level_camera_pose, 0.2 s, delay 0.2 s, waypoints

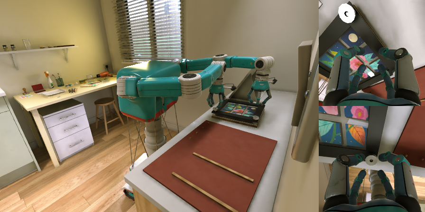R 304 383 885, -1 100 0, -97 -1 -26, 42, tips 0 -28 123, 27 0 123, 0 28 123, -27 0 123. L 532 375 858, 0 100 0, 85 0 -52, 43, tips 0 28 123, 28 0 123, 0 -28 123, -28 0 123. Base. Camera 472, -3 38 92, 100 8 0
R576596471499600500403499474042t500500500i500500500m500500500r500500500 L633594464500600500585500448043t500500500i500500500m500500500r500500500 B500500500

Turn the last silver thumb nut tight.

R576596471500600500403500474042m500500499 L640594471500600500593500537042t500499500i499500500r501500500 B500500499
